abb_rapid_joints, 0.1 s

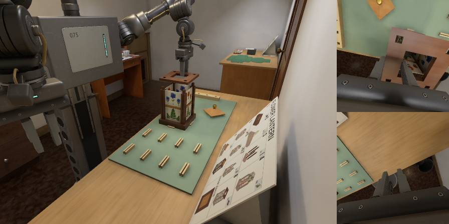R joints 131 48 -127 107 -78 24 -27, 490 -390 1085, 0 0 -100, -18 -98 0, 22. L joints 131 45 -125 128 -70 19 -7, 423 314 1056, 0 1 -100, 8 -100 -1, 37. Torso joints 746. Base. Camera 866 -509 1312, -49 74 -46, 84 55 -1
T_ROB_R: MoveAbsJ [131.1,47.6,-127.1,106.6,-77.8,23.8,-26.9], vmax, fine, tool0;
T_ROB_R: g_MoveTo 22.2;
T_ROB_L: MoveAbsJ [130.6,44.7,-124.8,128.3,-70.0,19.1,-7.0], vmax, fine, tool0;
T_ROB_L: g_MoveTo 37.3;
Set_torso [745.9];
Set_base [0.0,0.0,0.0];

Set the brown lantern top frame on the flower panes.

T_ROB_R: MoveAbsJ [131.2,47.6,-127.0,106.8,-77.8,23.8,-26.7], vmax, fine, tool0;
T_ROB_L: MoveAbsJ [128.4,42.3,-123.4,128.2,-68.4,18.0,-4.1], vmax, fine, tool0;
T_ROB_L: g_MoveTo 0.2;
